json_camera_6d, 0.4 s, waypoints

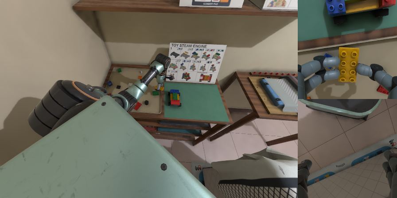R 275 777 678, 0 56 83, 48 -72 49, 126, tips 0 -75 146, 12 74 147, -12 74 147. L 78 -82 821, 0 57 82, -28 79 -55, 25, tips 0 23 130, 12 -19 130, -12 -19 130. Base. Head 44 56. Camera 1519, 0 -56 -83
{"right": {"position": [0.275, 0.777, 0.678], "rotation": [-0.875, -0.398, 0.276, 0.485, -0.724, 0.490], "gripper": 0.126, "thumb": [0.000, -0.075, 0.146], "index": [0.012, 0.074, 0.147], "middle": [-0.012, 0.074, 0.147]}, "left": {"position": [0.078, -0.082, 0.821], "rotation": [0.961, 0.227, -0.155, -0.275, 0.791, -0.547], "gripper": 0.025, "thumb": [0.000, 0.023, 0.130], "index": [0.012, -0.019, 0.130], "middle": [-0.012, -0.019, 0.130]}, "base": [0.000, 0.000, 0.000], "head": [0.766, 0.975]}

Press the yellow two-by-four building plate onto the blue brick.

{"right": {"position": [0.275, 0.778, 0.678], "rotation": [-0.879, -0.396, 0.267, 0.477, -0.728, 0.492], "gripper": 0.126, "thumb": [0.000, -0.075, 0.146], "index": [0.012, 0.074, 0.147], "middle": [-0.012, 0.074, 0.147]}, "left": {"position": [0.175, -0.080, 0.820], "rotation": [0.995, 0.085, -0.052, -0.099, 0.821, -0.562], "gripper": 0.010, "thumb": [0.000, 0.016, 0.126], "index": [0.012, -0.014, 0.128], "middle": [-0.012, -0.014, 0.128]}, "base": [0.000, 0.000, 0.000], "head": [0.764, 0.975]}
